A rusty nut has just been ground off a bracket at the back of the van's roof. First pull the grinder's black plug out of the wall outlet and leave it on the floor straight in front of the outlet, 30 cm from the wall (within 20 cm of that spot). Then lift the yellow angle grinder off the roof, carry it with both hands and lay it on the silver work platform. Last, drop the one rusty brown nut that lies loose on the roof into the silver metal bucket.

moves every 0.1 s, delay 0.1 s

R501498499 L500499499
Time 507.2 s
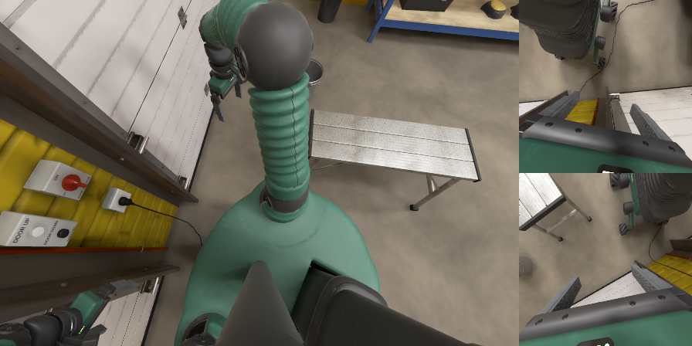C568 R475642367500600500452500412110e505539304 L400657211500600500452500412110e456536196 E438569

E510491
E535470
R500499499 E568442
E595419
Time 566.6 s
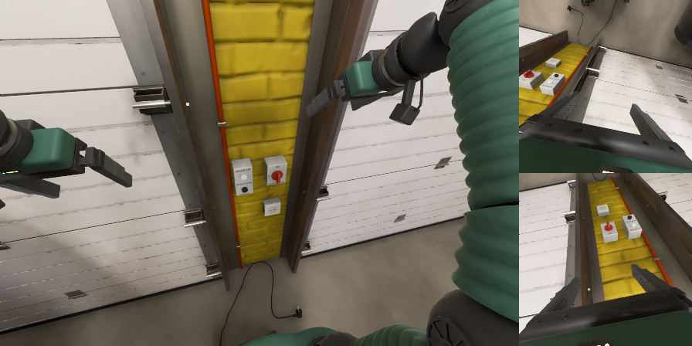C540 R544544359479567571404500472110e544547249 L422563312488587548403500477110e450547216 E471540

R500476499e500478500 L500476499e500478500
R500477499e500478499 L500477499e500478499
R500477498e500478500 L500477498e500478499
R500478498e501479499 L500478498e500478499
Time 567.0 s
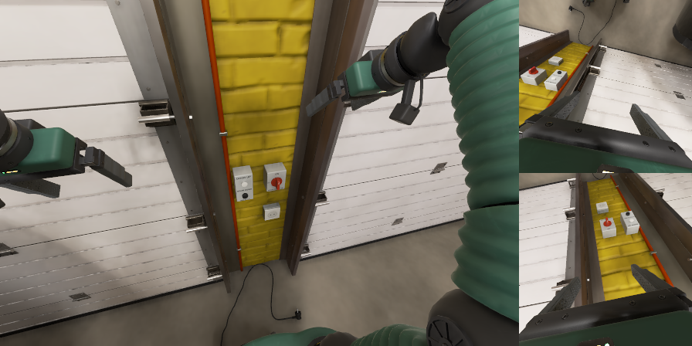C540 R544545359479567571404500472110e544547249 L422563312488587548403500477110e450547216 E471540

R500477498e501479500 L500478499e500479500
R500477499e500479500 L500477499e500479500
R500476499e500479500 L500477499e500479500
R499477499e500479500 L500477498e500478499
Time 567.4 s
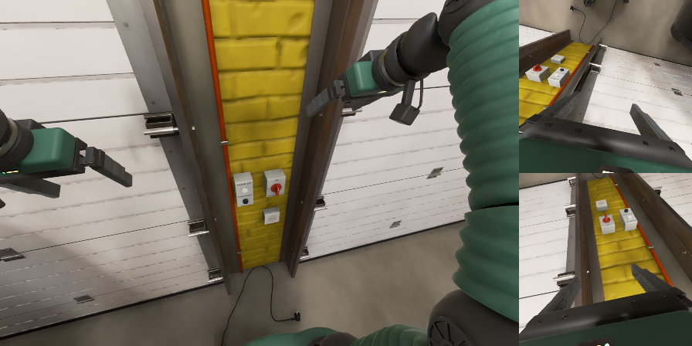C540 R544545359479567571404500472110e544547249 L422563312488587549403500477110e450547216 E471540

R500477498e500478500 L500477498e500478500
R500476498e500478500 L499477498e500478500
R500477498e500478500 L499477499e500478500
R500477499e500478500 L500477499e500478500
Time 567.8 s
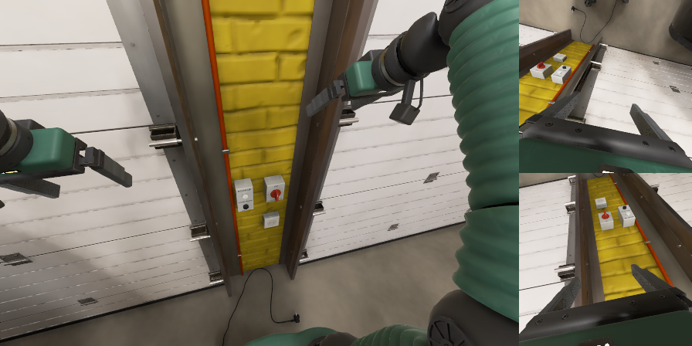C540 R544545359479567571404500472110e544546249 L422563312488587548403500477110e450546216 E471540

R500477499e500478499 L500477499e500478499
R500476498e500478499 L500477498e500478499
R500477498e500478499 L500478498e501478499
R500479498e500479498 L500480498e501478498
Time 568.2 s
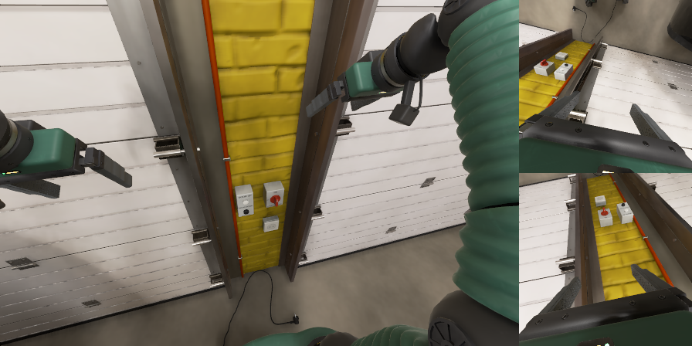C540 R544545359479567571404500472110e544546249 L422563312488587548403500477110e450546216 E471540

R500483498e501479496 L500483499e502478496
R500486498e501484496 L500486499e502484497
R499490498e500490499 L500490498e501490499
R499494499e500496501 L500493498e500496500
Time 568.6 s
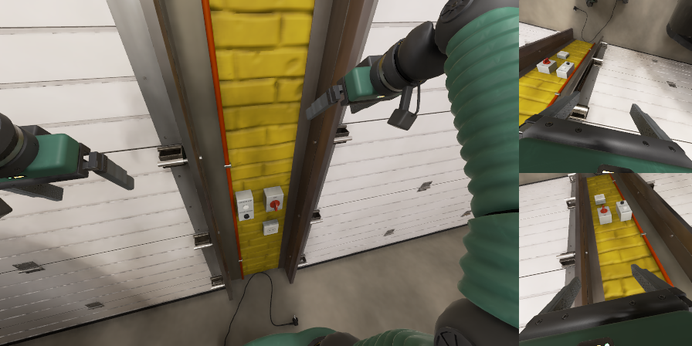C539 R544546359479567572404500472110e545546248 L422565312488587549403500477110e450546215 E471540

hold
R500497499
hold
hold
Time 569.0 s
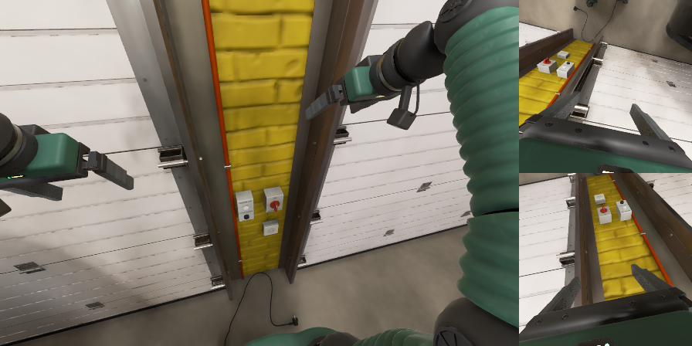C540 R544546359479567571404500472110e545546248 L422565312488587548403500477110e450546215 E471540

R500498498
hold
R500497498 L500497499
R500494498e500496500 L500495499e500496500
R500491498e500492500 L500491498e500492499
R500487499e500488500 L500487498e501488499
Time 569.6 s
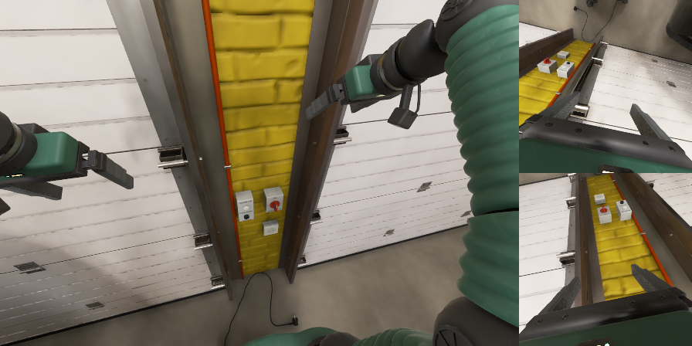C540 R544546359479567571404500472110e545545248 L422565312488587548403500477110e450545215 E471540

R500484498e500485500 L500484498e500485499
R500480498e500482500 L499481498e500482500
R500477498e500480500 L500478499e500480500
R500475498e499478502 L500475498e499479501
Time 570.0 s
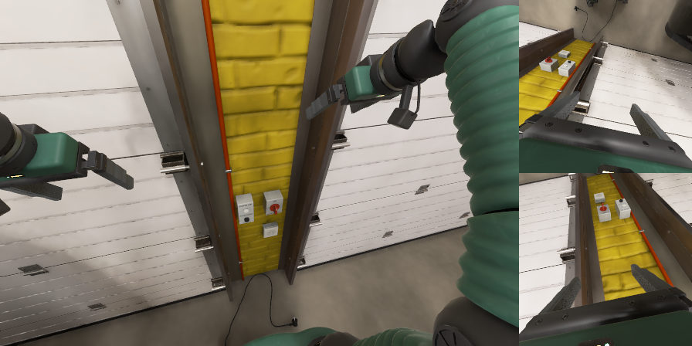C540 R544546359479567571404500472110e545546248 L422564312488587549403500477110e450546215 E471540

R500472499e499478504 L500472498e498479503
R500473499e500478503 L500473499e499479502
R499475499e500478501 L500475499e499478501
R500476498e500478500 L500476498e500478500
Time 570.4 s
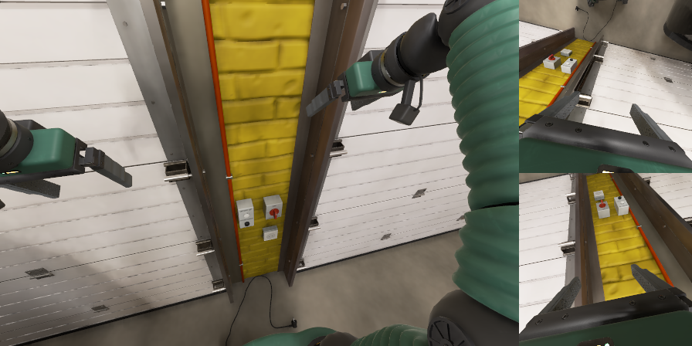C540 R544544359479567572404500472110e544546249 L422563312488587549403500477110e450546216 E471540

R500476498e500478500 L500477498e500478500
R500477498e500478500 L500477498e500478499
R500477498e500478500 L500477498e500478500
R500478498e500479499 L500478498e500478499
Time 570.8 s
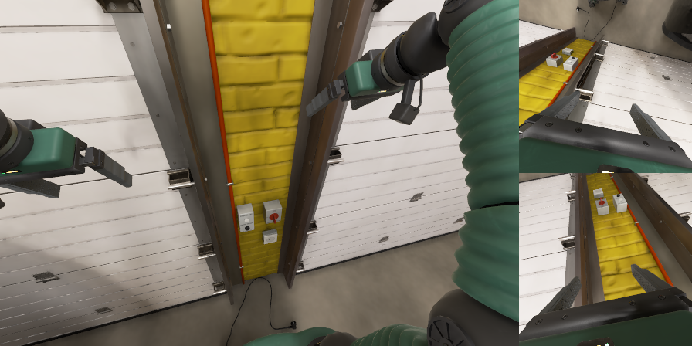C540 R544545359479567571404500472110e544546249 L422563312488587548403500477110e450546216 E471540

R500477498e500479500 L500477498e500479500
R500477498e500479500 L500477498e500479500
R500478498e500479499 L500478499e500479499
R500477498e500479500 L500477499e500479500
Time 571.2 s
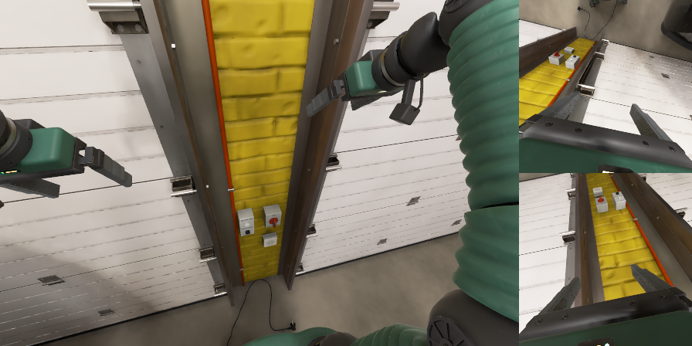C540 R544544359479567571404500472110e544546249 L422563312488587548403500477110e450546216 E471540

R500476498e500479500 L500477498e500479500
R500477498e500479500 L500478498e500479499
R500478498e500479499 L500478498e500479499
R500478498e500479499 L500478498e500479499
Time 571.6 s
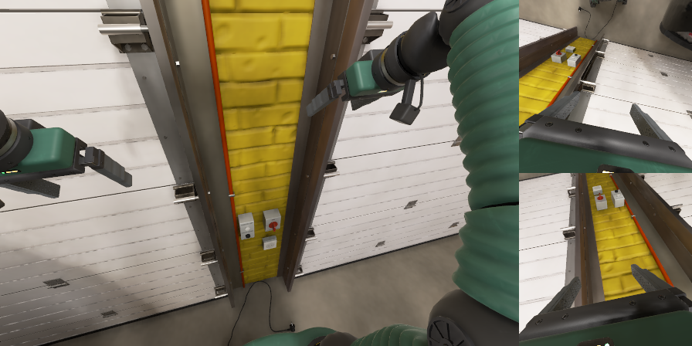C540 R544545359479567571404500472110e544544249 L422563312488587549403500477110e450545216 E471540

R500478498e500479499 L500478498e500479499
R500476498e500479501 L500477498e500479500
R500476498e500479501 L500477498e500479500
R499477499e500479500 L499477499e500479500
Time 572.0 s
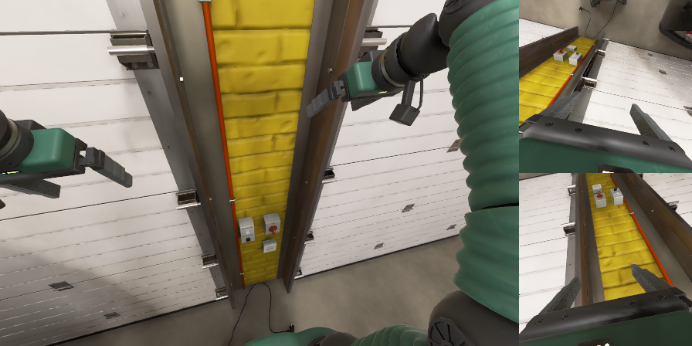C540 R544544359479567572404500472110e544546249 L422563312488587549403500477110e450546216 E471540

R499479499e500478499 L499478499e500478499
R500477498e500478499 L500477498e500478499
R500475497e500478500 L500476498e500478500
R500476497e500478500 L500477498e500478500
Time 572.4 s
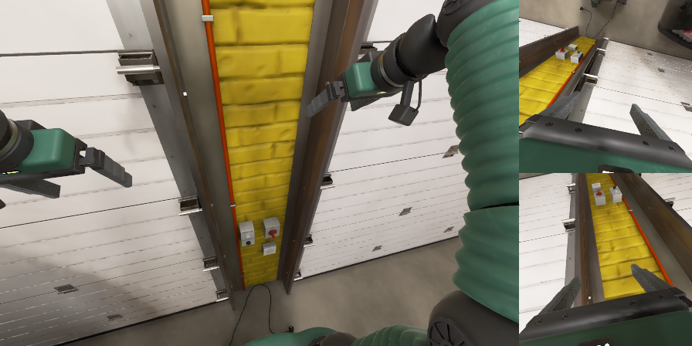C540 R544545359479567571404500472110e544546249 L422563312488587548403500477110e450546216 E471540

R500477498e500478500 L500477498e500478499
R500477499e500478500 L500477498e500478499
R500477498e500478500 L500477498e500478499
R500476498e500478500 L500476498e500478500
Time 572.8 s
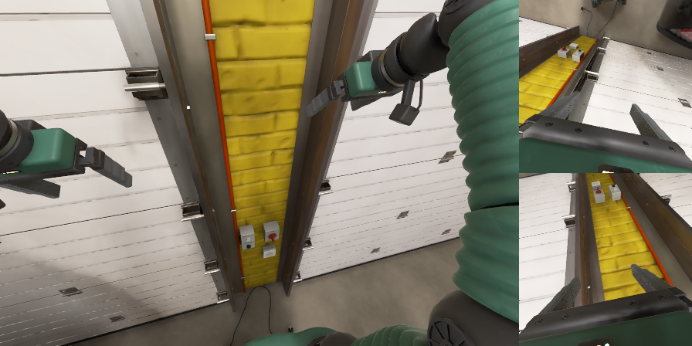C540 R544545359479567571404500472110e544544249 L422563312488587549403500477110e450545216 E471540

R500476498e500478500 L500476498e500478500
R500476498e500478500 L500477498e500478500
R500476498e500478500 L500477498e500478500
R500476498e500478500 L500476498e500478500
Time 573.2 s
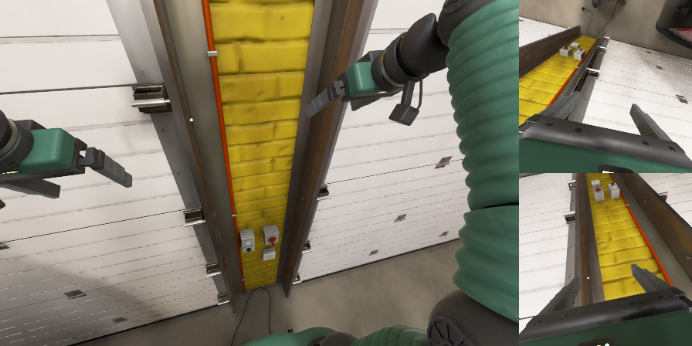C540 R544545359479567572404500472110e544544249 L422563312488587548403500477110e450545216 E471540

R500477498e500478500 L500477498e500478500
R500477498e500479499 L500478498e500478499
R500478498e500478499 L500478498e500478499
R500480498e501478497 L500479498e501478498
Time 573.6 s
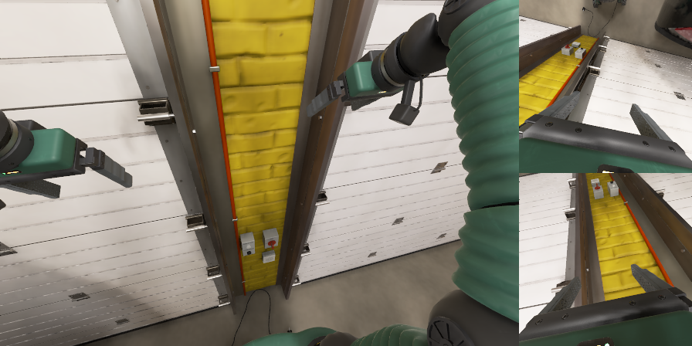C540 R544545359479567571404500472110e544546249 L422563312488587548403500477110e450546216 E471540

R500482497e501479495 L500482498e502478496
R500485497e501484497 L500486498e502483497
R500489497e500490499 L500490498e501490499
R499493498e500495501 L499493498e500495500
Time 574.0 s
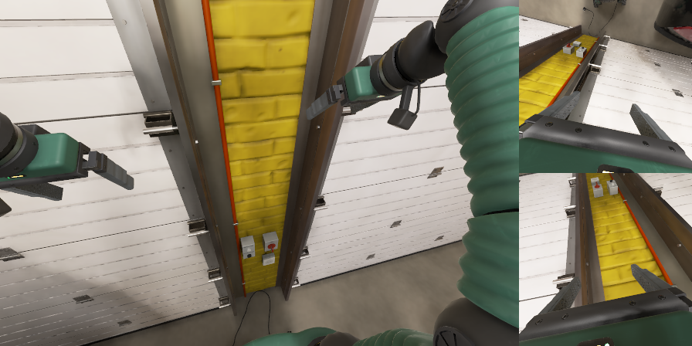C540 R544546359479567572404500472110e545546247 L422565312488587549403500477110e450546215 E471540

hold
hold
L500498498
hold
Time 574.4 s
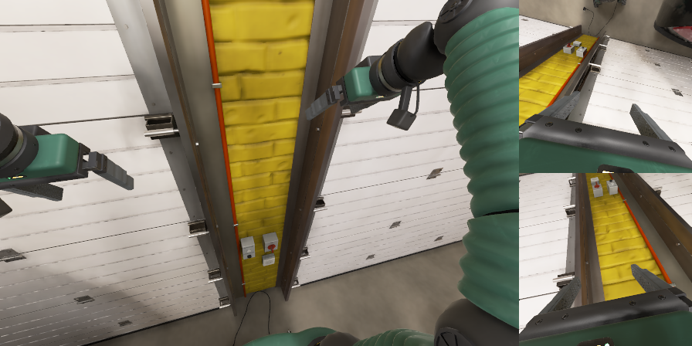C540 R544547359479567571404500472110e545546247 L422565312488587549403500477110e450546215 E471540

hold
hold
B500502505
B499507517
B498514533
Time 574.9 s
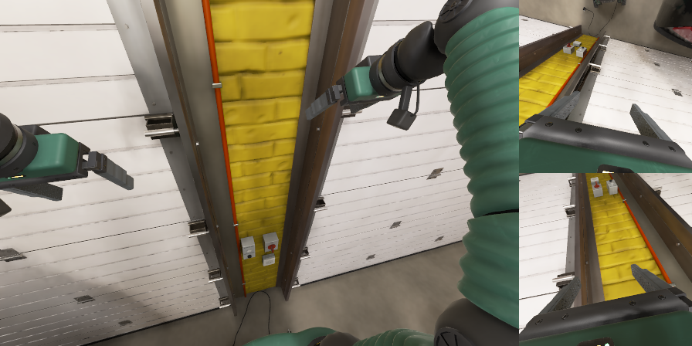C540 R544547359479567571404500472110e543546247 L422565312488587548403500477110e449546214 E471540

B496521546
B495526557
B495529565
B495530569
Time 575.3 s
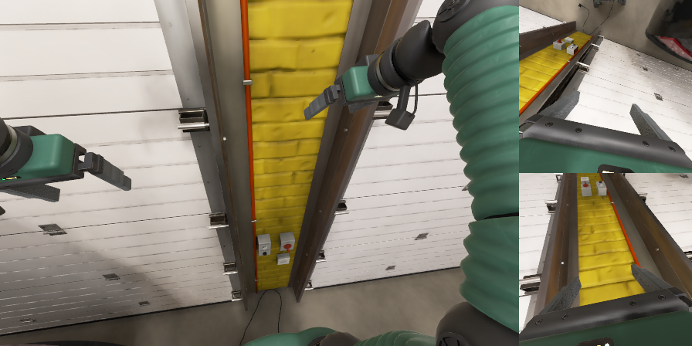C540 R542547358479567571404500472110e539546245 L420565311488587548403499477110e446545210 E471540

R497497495 B494530570
B494528567
B495524559
B496520549
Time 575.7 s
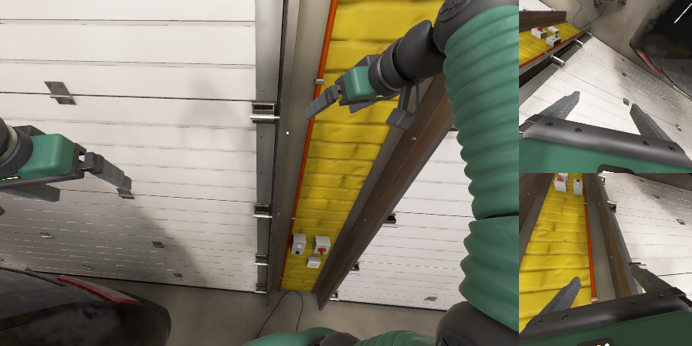C539 R544546359479567572404501472110e546546248 L422565312489587549403501477110e452546213 E471540

B497515536
B498509521
B500503509
B503502511
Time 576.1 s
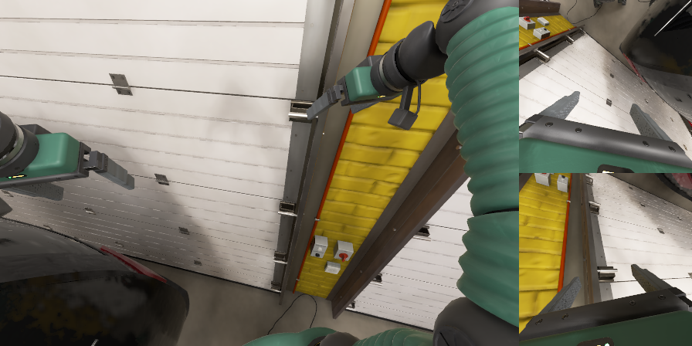C539 R545546359479567572404501472110e547546250 L423565312489587549403500477110e453546217 E471540

B507505524
B511508539
B514510551
B517513561
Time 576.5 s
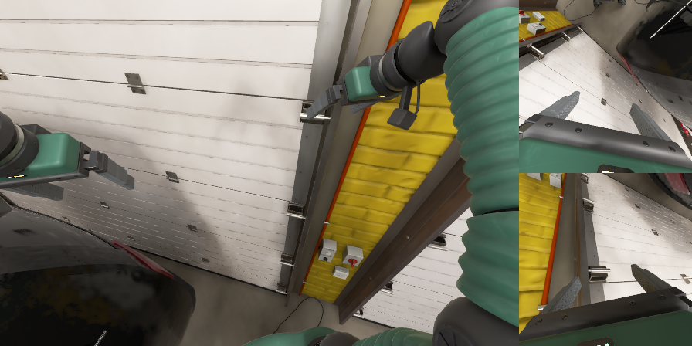C540 R543547359478567571404499472110e540546249 L422564312488587548403499477110e446546214 E471540

B518515568
B519515571
B519514571
B518513568
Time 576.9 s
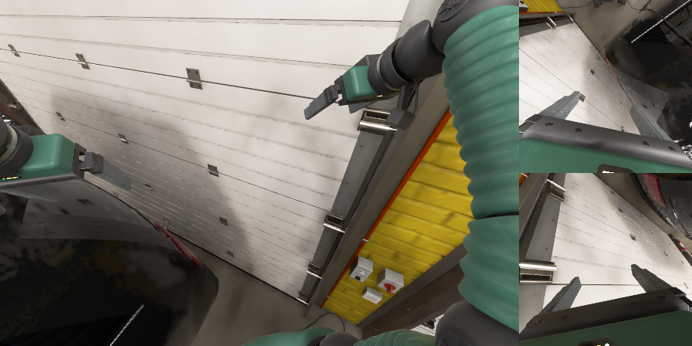C540 R543546358479567571404500472110e544546246 L421565311488587548403500477110e450546214 E471540

B515511561
B513509551
B510507540
B507505526
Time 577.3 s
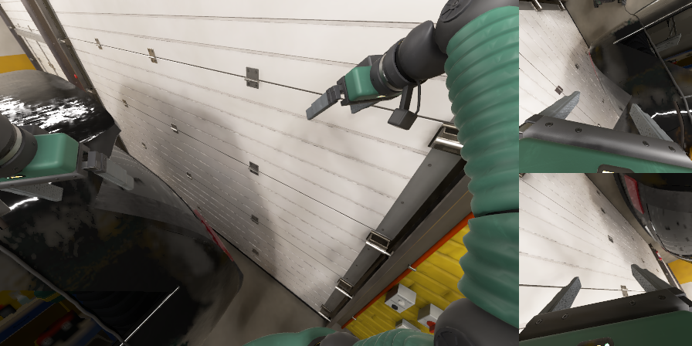C540 R544546359479567571404500472110e545546248 L422565312489587549403500477110e452546214 E471540

B503502512
B503501509
B507500518
B512500532
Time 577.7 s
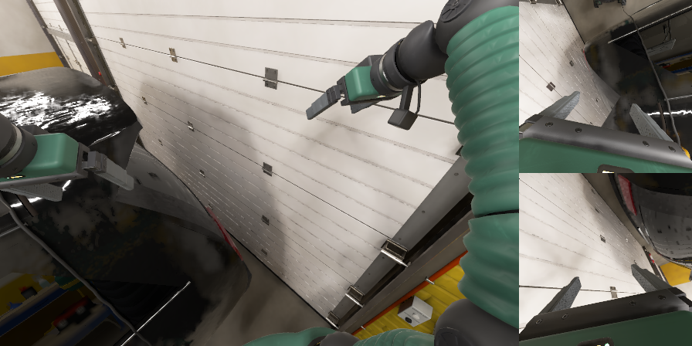C539 R544546359479567572404500472110e545546249 L422565312489587549403500477110e451546215 E471540

B516500546
B520500557
B523500565
B524501570
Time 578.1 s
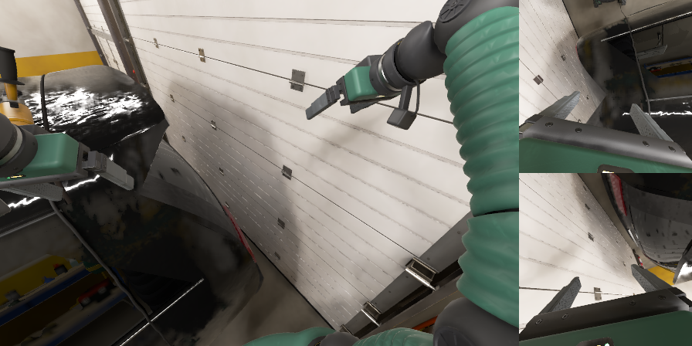C539 R544546359479567572404500472110e542546250 L422564312488587549403500477110e449546215 E471540

B525501571
B525501570
B523501565
B519500557
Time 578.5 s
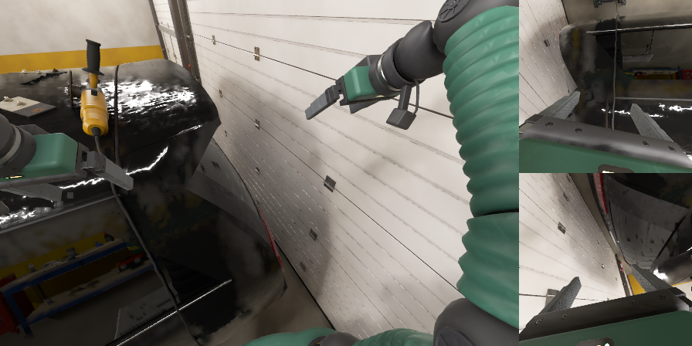C540 R543547359479567571404500472110e544546247 L422565312488587548403500477110e450546214 E471540

B516500546
B512500534
B507500520
B502499509
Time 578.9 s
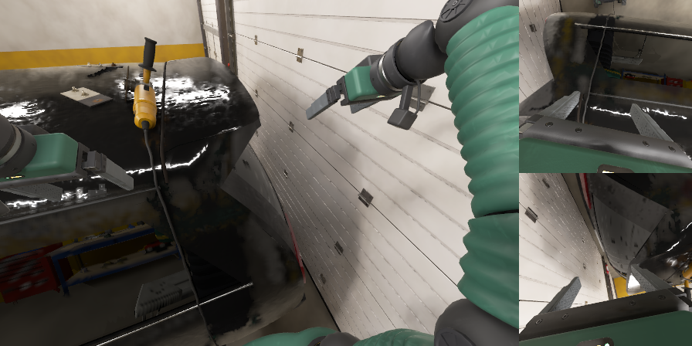C540 R544546359479567571404500472110e545546247 L422565312489587548403500477110e451546214 E471540

B503498511
B508496524
B513494538
B516492550
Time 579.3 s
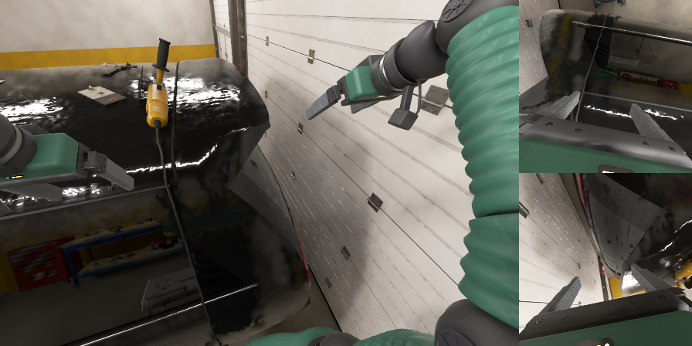C539 R544546359479566572404500472110e544546249 L422564312488586549403500477110e450546216 E471540

B520491561
B523490568
B524489571
B524489571
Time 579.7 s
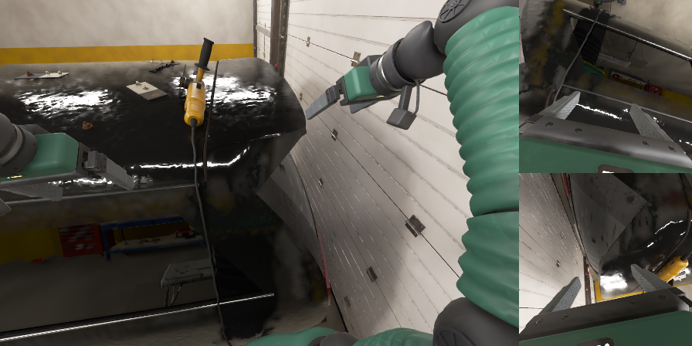C540 R544546359479567571404500472110e544546248 L422565312488587549403500477110e450546215 E471540

B523490569
B521491563
B518492554
B514493543
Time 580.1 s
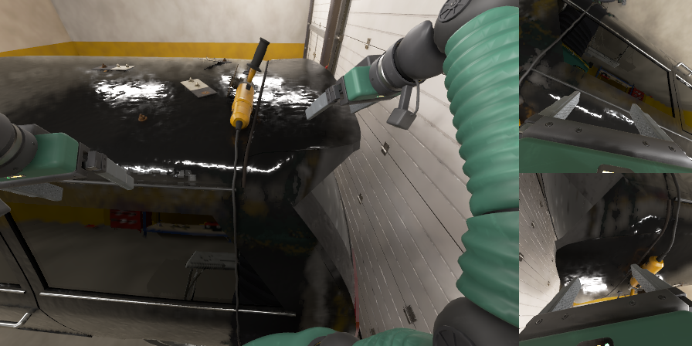C540 R544547359479567571404500472110e543546248 L422565312488587548403500477110e450546214 E471540

B509495530
B505497516
hold
hold
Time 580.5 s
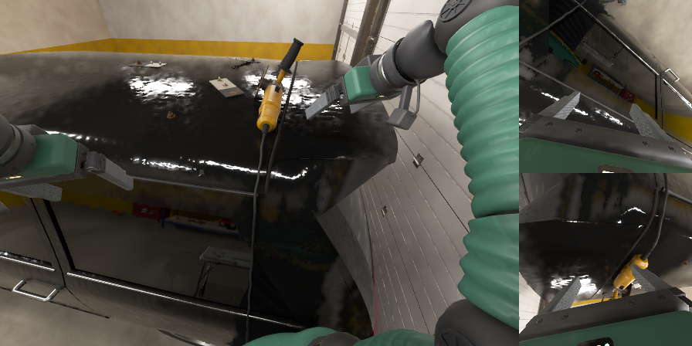C540 R544546358479567571404500472110e545546246 L422565311489587548403500477110e451546213 E471540

hold
hold
hold
R498498502501500501475 L500499502501500500500
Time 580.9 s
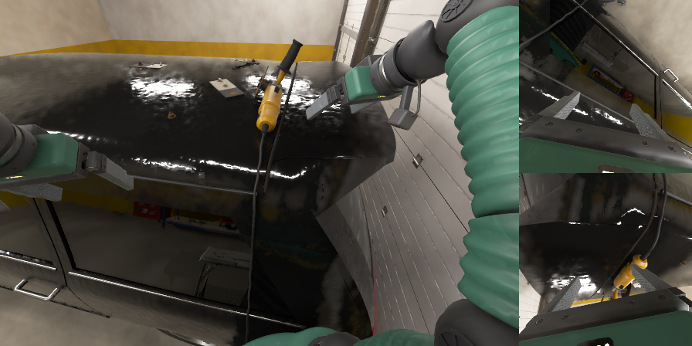C539 R544546359479567572404500472110e544546248 L422564312488587549403500477110e450546216 E471540

R496495510504499504500 L512495511504502500500
R494491518508499508500 L526490520509505500500
R494489525511498512500 L536487528512506501500
R493487528513498513500 L540486532514507501500
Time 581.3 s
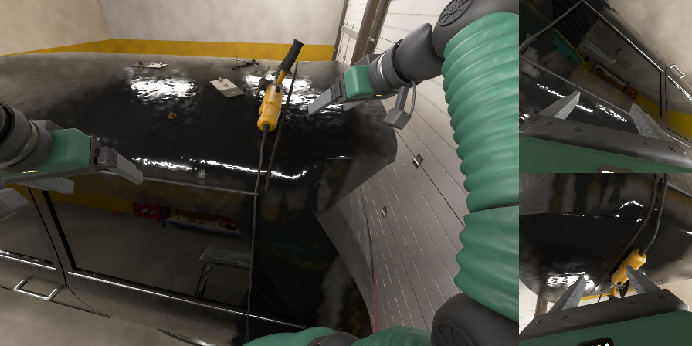C540 R542544365473559576405495470085e545546249 L429562318491582556402501481110e452546214 E471540

R493485530514498514500 L542485535515507501500
R492485531514498514500 L541485535515507500500
R492486531514498514500 L539485534515507500500
R491486530514498514500 L539485534515508500500
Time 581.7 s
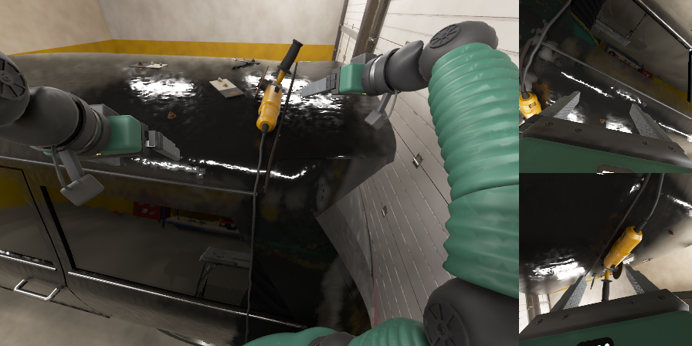C540 R538539378461538584408482465085e545545253 L446557333496570572400503491110e452546215 E471540

R491485529514498515500 L540485533515508500500
R492485529514498515500 L541485533516507500500
R492485531514498514500 L542484534516507501500
R493486531514498514500 L543485535515507501500
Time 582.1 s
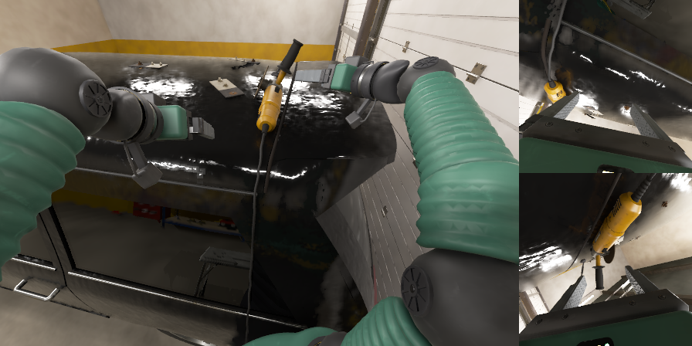C540 R536535389453516587413472459085e543546259 L460552346503556583400503501110e453546217 E471540

R494487532513499513500 L544486535514507500500
R494489533512499512500 L545488535513507500500
R494492534511499511500 L545490534512506500500
R495496534509499509500 L545493532510505500500
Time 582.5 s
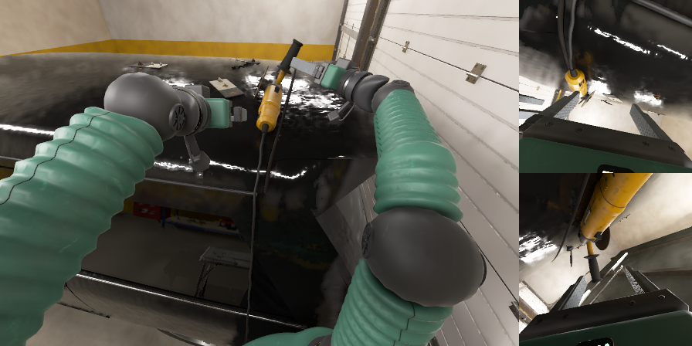C540 R533530405450490586421465450085e539548276 L481547362512538592401501512110e453549230 E471540

R496501532506499506500 L543497529507503500500
R499505530 L540501525
R500506525 L533503519
R499505518 L525502514
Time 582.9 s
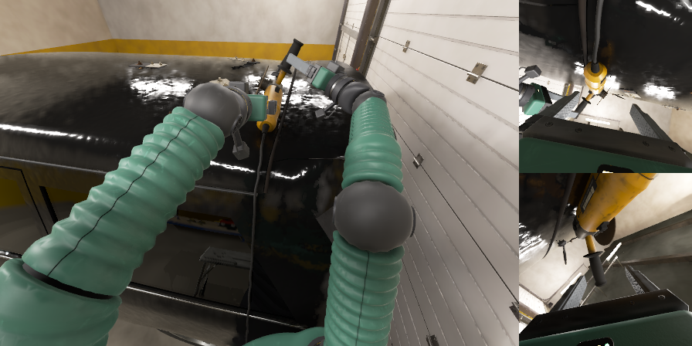C540 R532532419450481585424463447085e537554290 L499547374515531594401500516110e460555244 E471540

R498501508 L513500506
hold
hold
hold
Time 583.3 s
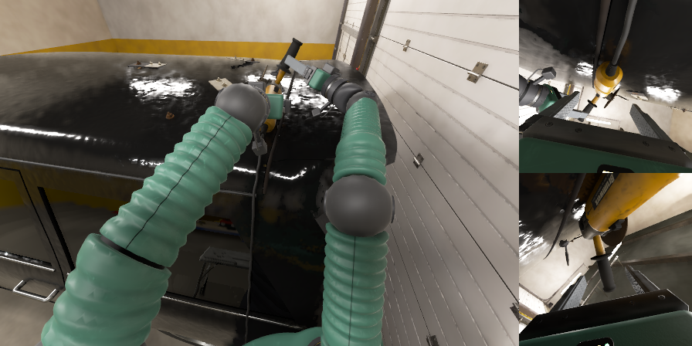C540 R531533423451481585424462447085e536556292 L504548377515531594401500515110e461557247 E471540

hold
hold
hold
hold
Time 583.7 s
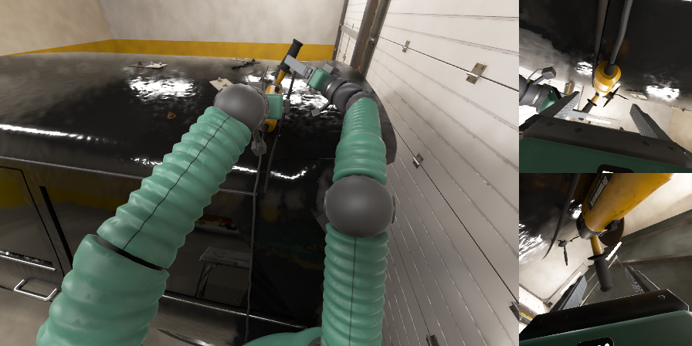C540 R531533423451481585424463447085e537556293 L503548378515530594401500515110e462557248 E471540

L500500498
R500498497
L499498496
hold
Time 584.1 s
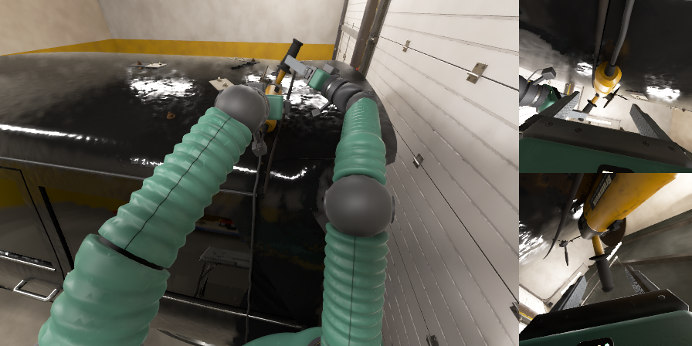C540 R532533424451481585424463447085e537556292 L504548378515530594401500516110e462557247 E471540

hold
R493495509501500500488 L501507505500500500490
R488492522 L504516513501500500500
R486492530501501500500 L505521518
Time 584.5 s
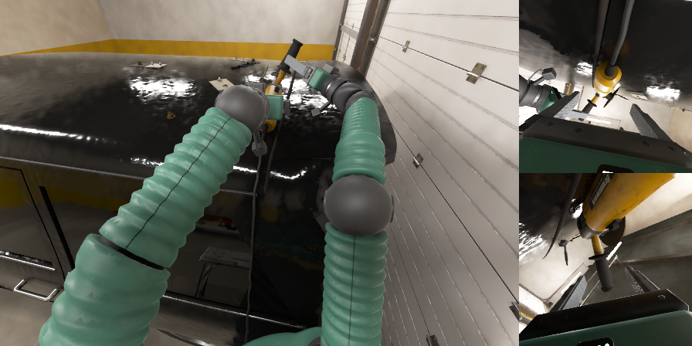C540 R531532425451480585424463447079e537557295 L504549379515530594401500515109e462558249 E471540

R486493531501501500500 L505522519
R487492527502501500500 L504520517
R489491521 L505519514501500500500
R493493510 L505517511
